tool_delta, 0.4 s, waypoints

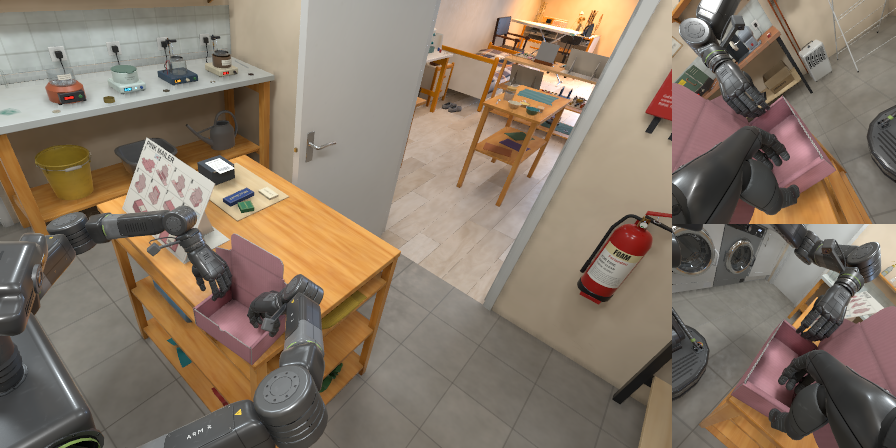R -95 856 642, 0 100 0, -83 0 55, 35, tips 15 22 124, 21 72 125, 4 72 125, -13 73 122, -27 75 109. L -269 857 755, 0 100 0, -83 0 55, 36, tips 15 -21 125, 21 -72 125, 4 -72 125, -13 -72 121, -27 -75 109. Base. Camera 1807, 7 60 79, 99 -11 0

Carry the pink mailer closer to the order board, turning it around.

R498500550500500499501t500500500i500500500m500500500r500499500l500500500 L501500550500500499501t500500500i500500500m500500500r500500500l500500500 B500500500
